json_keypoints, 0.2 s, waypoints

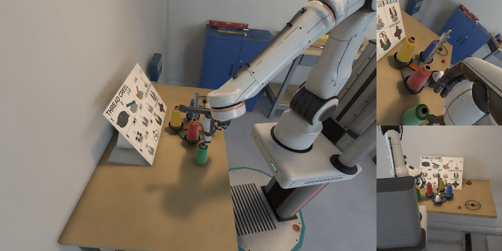R 423 -39 153, 0 -2 -100, -34 -94 2, 52, tips 21 30 177, 33 103 178, 9 104 178, -14 57 94, -30 55 84. Base. Camera 634 458 666, -18 -72 -66, -98 18 8
{"arm": {"points": [423.5, -35.9, 273.0, 435.6, -5.0, 152.2, 410.9, -72.4, 153.8], "thumb": [21.1, 30.1, 176.5], "index": [33.2, 102.9, 177.7], "middle": [9.1, 103.5, 178.5], "ring": [-14.0, 57.3, 94.0], "little": [-30.2, 55.3, 84.3]}, "base": [0.0, 0.0, 0.000]}

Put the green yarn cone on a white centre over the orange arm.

{"arm": {"points": [428.0, -27.2, 256.5, 440.3, 6.0, 136.4, 415.8, -61.5, 136.7], "index": [33.3, 102.1, 177.7], "ring": [-14.1, 57.5, 94.0], "little": [-29.8, 55.3, 84.3]}, "base": [0.3, -0.2, 0.000]}
